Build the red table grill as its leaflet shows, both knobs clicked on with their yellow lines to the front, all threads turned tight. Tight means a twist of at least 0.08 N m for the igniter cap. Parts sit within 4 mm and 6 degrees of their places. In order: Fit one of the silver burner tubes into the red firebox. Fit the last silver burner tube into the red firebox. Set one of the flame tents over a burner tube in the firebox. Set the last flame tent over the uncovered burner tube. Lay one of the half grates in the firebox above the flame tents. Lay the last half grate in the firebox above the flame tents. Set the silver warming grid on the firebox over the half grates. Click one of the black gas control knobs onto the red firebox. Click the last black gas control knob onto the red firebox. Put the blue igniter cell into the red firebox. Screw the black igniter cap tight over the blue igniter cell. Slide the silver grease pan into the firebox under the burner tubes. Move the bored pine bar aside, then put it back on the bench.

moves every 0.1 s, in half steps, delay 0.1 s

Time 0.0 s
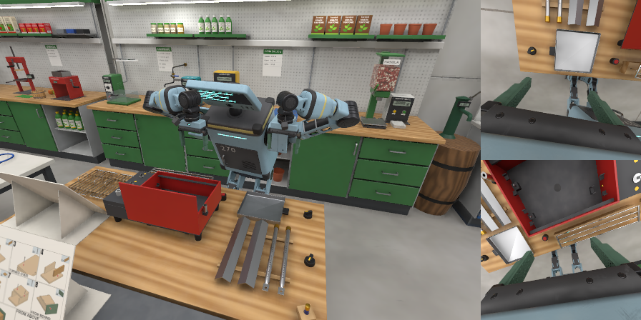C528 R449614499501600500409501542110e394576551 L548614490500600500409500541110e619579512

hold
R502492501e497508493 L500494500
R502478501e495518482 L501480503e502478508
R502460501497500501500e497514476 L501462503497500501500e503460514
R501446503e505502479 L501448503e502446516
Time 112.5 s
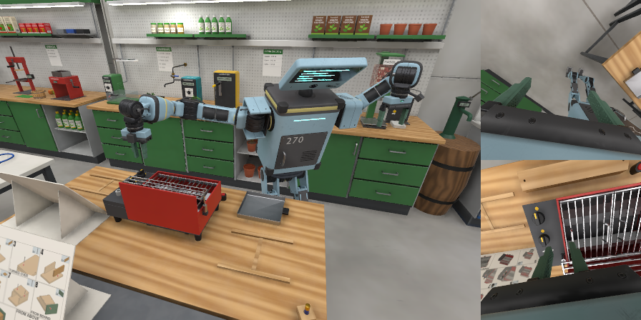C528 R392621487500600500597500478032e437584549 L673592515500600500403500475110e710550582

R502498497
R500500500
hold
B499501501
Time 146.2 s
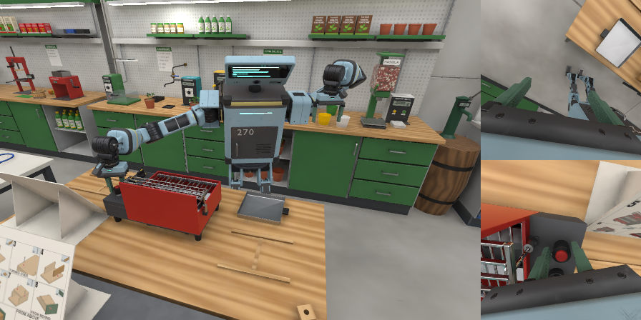C528 R369652467501600501400501492040e388613540 L603592527500600500400500493110e651550585

R500500500500450500500
R500500500501406498500
R500500500501384498500
R500500500500382500500
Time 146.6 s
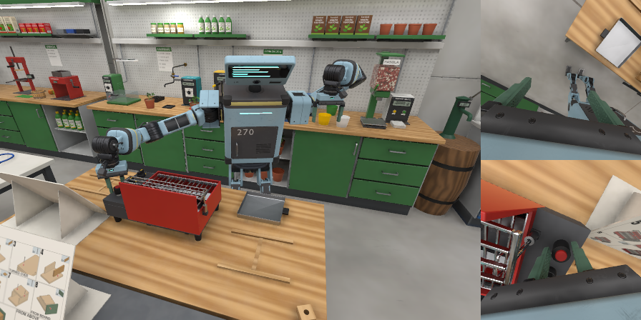C528 R369652467501600501409501458040e388612540 L603592527500600500400500493110e651550585

R500500500498382499500
R500500500498380499500
R500500500500380500500
R500500500500380500500
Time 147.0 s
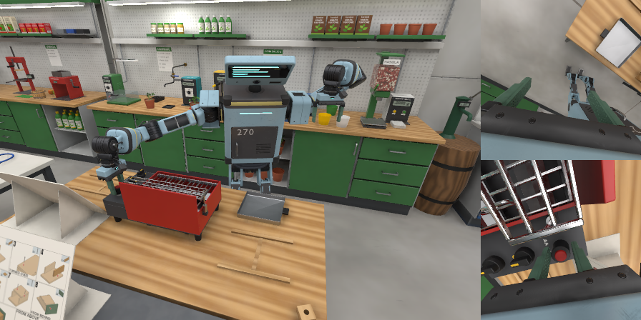C528 R369652467501600501476501403040e387611541 L603592527500600500400500493110e651550585

R500500500499382497500
R500500500501382498500
R500500500500380500500
R500500500498380499500
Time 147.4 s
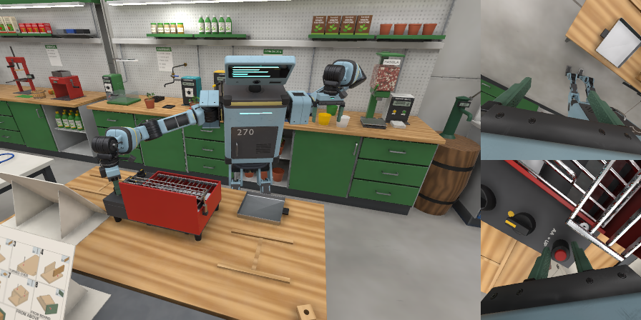C528 R369652467501600501560501420040e387610541 L603592527500600500400500493110e651550585

R500500500498382499500
R500500500498382499500
R500500500501380498500
R500500500501380498500
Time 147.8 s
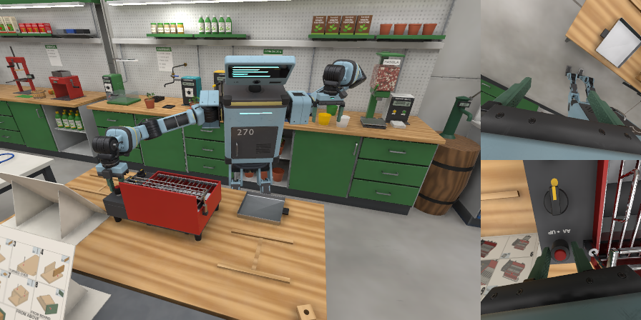C528 R369652467501600501600499496040e386609541 L603592527500600500400500493110e651550585

R500502500500382500500
R500500500498382499500
R500500500499380497500
R500500500501380498500
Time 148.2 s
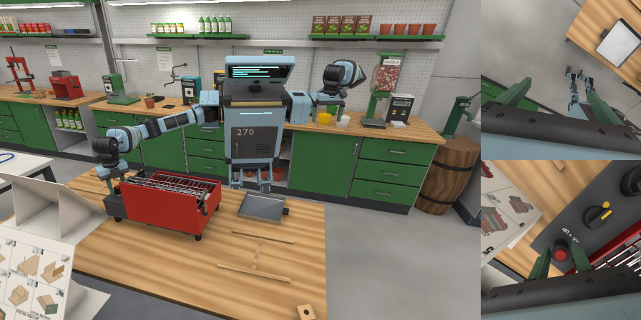C528 R369652467500600501566499575040e386608541 L603592527500600500400500493110e651550585

R500500500500380500500
R500500500498380499500
R500500500499382497500
R500500500501382498500
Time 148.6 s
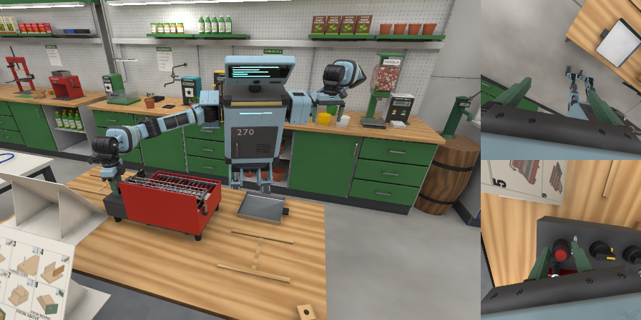C528 R369652467501600501482499598040e386607542 L603592527500600500400500493110e651550585

R500500500500380500500
R500500500498388499486
R500500500498430499500
R501500498500474500500
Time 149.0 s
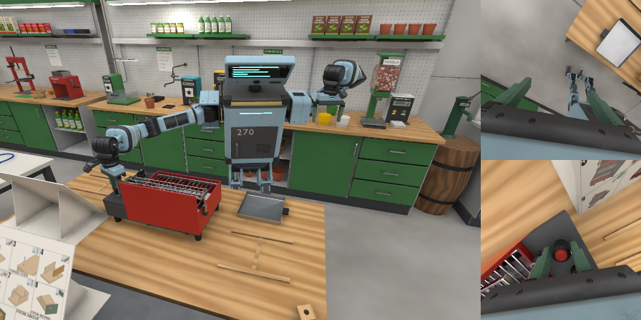C528 R369652467501600501413500550033e386606542 L603592527500600500400500493110e651550585

hold
hold
hold
R501500498500550500500
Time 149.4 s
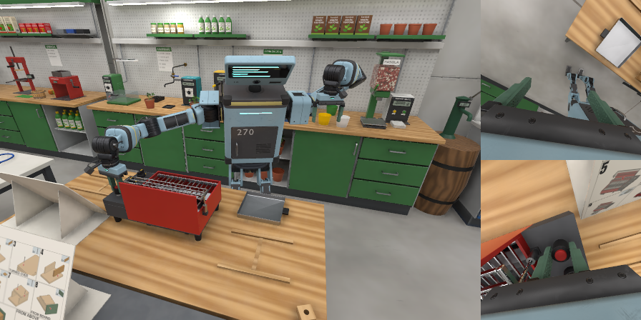C528 R369652467500600501408500540032e386606542 L603592527500600500400500493110e651550585

R501500498500600500500
R501500498500618500500
R501500498502620501500
R501500498502620501500
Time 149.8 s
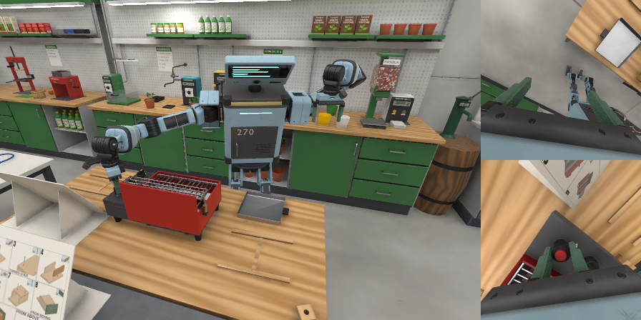C528 R369652467501600501455500589032e386607542 L603592527500600500400500493110e651550585

R501500498502620501500
R501500498502620501500
R501500498502620501500
R501500498502620501500
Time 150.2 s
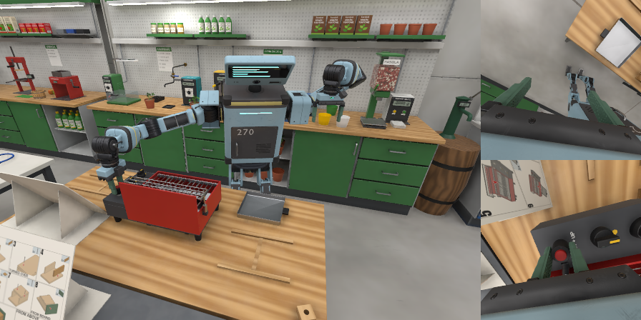C528 R369652467501600501541499591032e386608542 L603592527500600500400500493110e651550585

R501500498502618501500
R501500498502618501500
R501500498502620501500
R501500498502620501500
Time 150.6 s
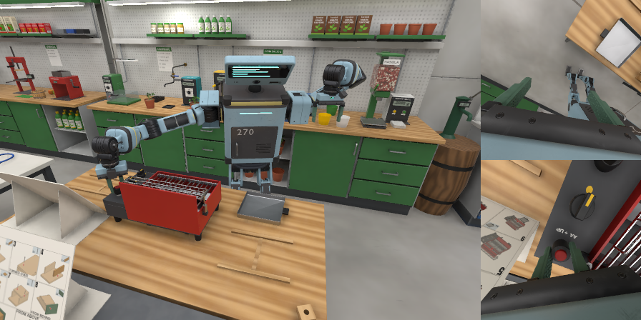C528 R369652467501600501597499526032e387609541 L603592527500600500400500493110e651550585

R501500498501620503500
R501500498501620503500
R501500498501620503500
R501500498501620503500
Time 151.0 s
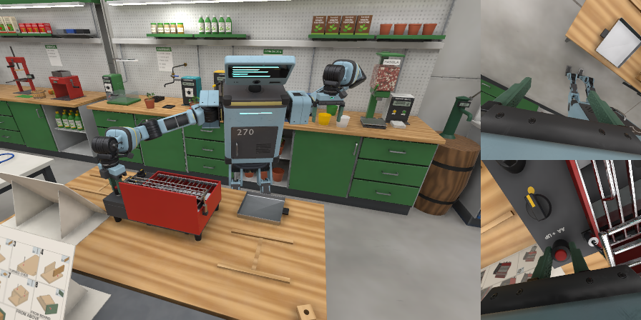C528 R369653467501600501580500441032e387610541 L603592527500600500400500493110e651550585

R501500498502618501500
R501500498502618501500
R501500498502620501500
R501500498502620501500
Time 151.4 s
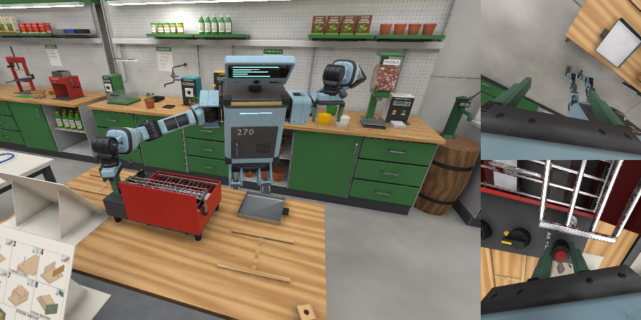C528 R369653467501600500505500400032e387611541 L603592527500600500400500493110e651550585

R501500498502620501500
R501500498502620501500
R501500498502618501500
R501500498502618501500
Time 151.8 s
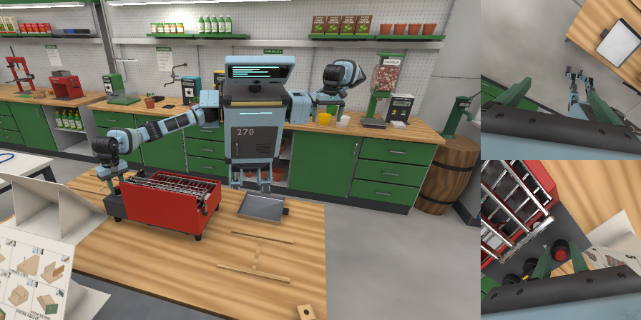C528 R369653468501600501425501434032e387612541 L603592527500600500400500493110e651550585

R501500498502612501510
R501500498500570500508
R500500500500526500500
hold
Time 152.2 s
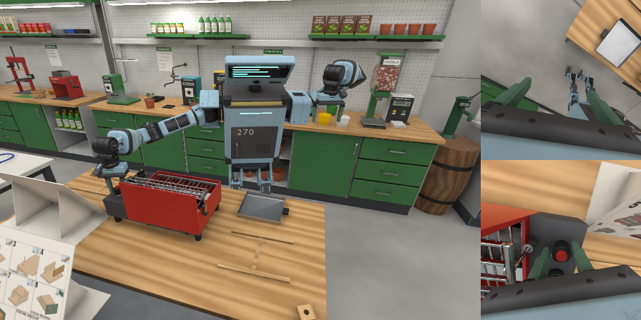C528 R369653467501600501400501492040e388613540 L604592527500600500400500493110e651550585

R499498502500492500500
R500500500500450500500
R500500500500406500500
R500500500500384500500
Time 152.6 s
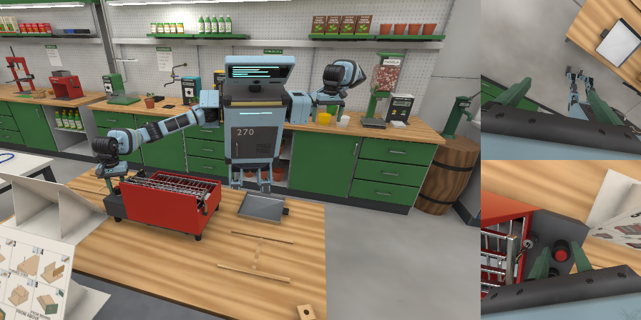C528 R369653467501600501405501468040e388613540 L603592527500600500400500493110e651550585

R500500500501380498500
R500500500501380498500
R500500500498382499500
R500500500498382499500
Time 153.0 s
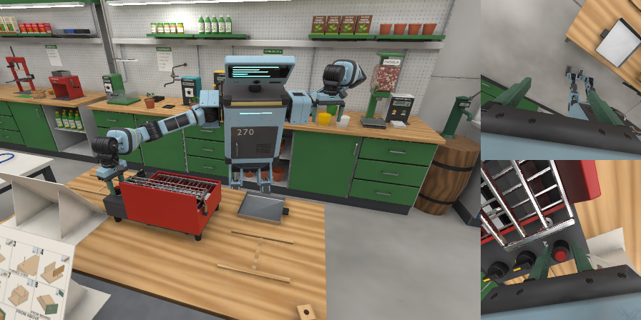C528 R369653467501600501465502406040e388611540 L603592527500600500400500493110e651550585

R500500500500380500500
R500500500500380500500
R500500500499382497500
R500500500499382497500
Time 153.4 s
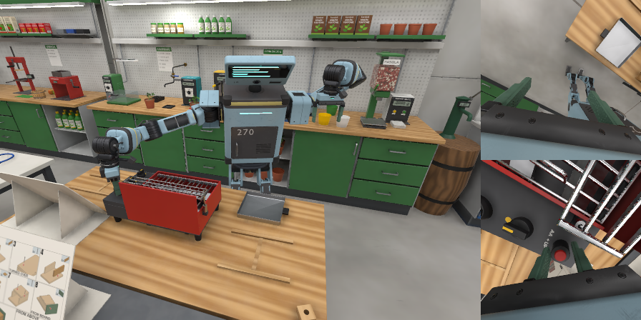C528 R369653467500600501551501414040e387610541 L603592527500600500400500493110e651550585

R500500500498380499500
R500500500500380500500
R500500500500380500500
R500500500498382499500
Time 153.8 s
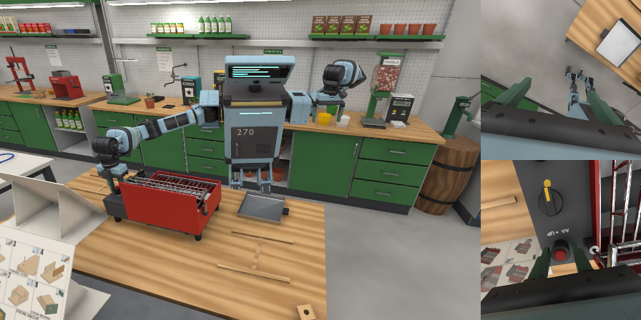C528 R369653467500600501599500486040e387609541 L603592527500600500400500493110e651550585

R500500500499382497500
R500500500501382498500
R500500500500380500500
R500500500498380499500
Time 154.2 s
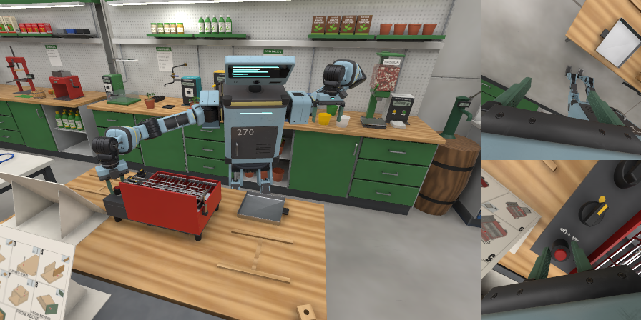C528 R369653467501600501574499568040e387608541 L603592527500600500400500493110e651550585

R499500502499380497500
R500500500499382497500
R500500500500382500500
R500500500500380500500
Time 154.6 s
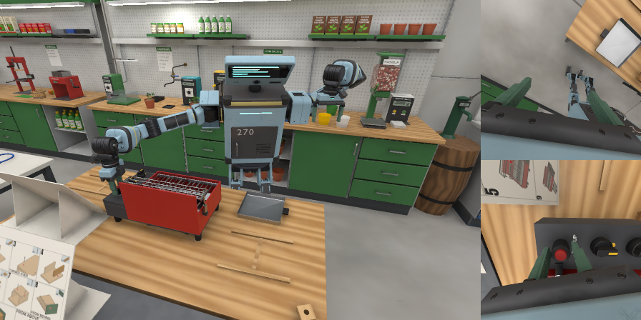C528 R369653467501600501494499600040e386607541 L603592527500600500400500493110e651550585

R500500500498380499500
R500500500499382497500
R500500500501388498486
R501500498500430500500
